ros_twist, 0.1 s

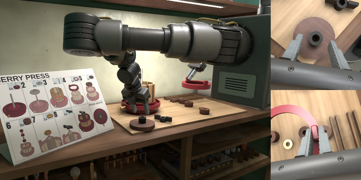R 561 -251 980, 14 60 -79, 97 -22 1, 13. L 418 253 890, 17 -45 -88, -94 -35 0, 54. Base. Camera -278 831 1169, 77 -60 -20, -61 -79 2

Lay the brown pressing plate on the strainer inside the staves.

right_twist: {linear: {x: 0.075, y: 0.186, z: 0.124}, angular: {x: 0.00, y: 0.01, z: 0.11}}
right_gripper: {position: 0.000}
left_twist: {linear: {x: 0.000, y: 0.000, z: 0.000}, angular: {x: 0.00, y: 0.00, z: 0.00}}
left_gripper: {position: 0.054}
cmd_vel: {linear: {x: 0.000, y: 0.000}, angular: {z: 0.00}}
